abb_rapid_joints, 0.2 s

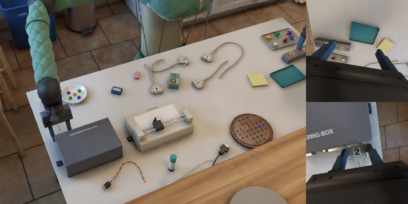R joints 90 89 -93 79 94 -67 -10, 675 -906 33, 33 0 -94, -1 -100 0, 54. L joints 99 46 -87 101 98 -98 56, 780 217 201, 0 0 -100, 0 -100 0, 110. Torso joints 446. Camera 1607 -1050 1283, -57 33 -75, 46 89 5
T_ROB_R: MoveAbsJ [90.0,89.0,-93.4,79.3,93.9,-67.3,-9.9], vmax, fine, tool0;
T_ROB_R: g_MoveTo 53.9;
T_ROB_L: MoveAbsJ [99.3,46.0,-86.5,101.0,98.1,-98.5,55.8], vmax, fine, tool0;
T_ROB_L: g_MoveTo 110.0;
Set_torso [446.2];

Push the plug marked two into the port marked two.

T_ROB_R: MoveAbsJ [89.8,88.5,-93.4,78.8,93.7,-65.4,-9.5], vmax, fine, tool0;
T_ROB_R: g_MoveTo 44.0;
T_ROB_L: MoveAbsJ [99.2,45.9,-86.6,100.8,98.1,-98.5,55.8], vmax, fine, tool0;
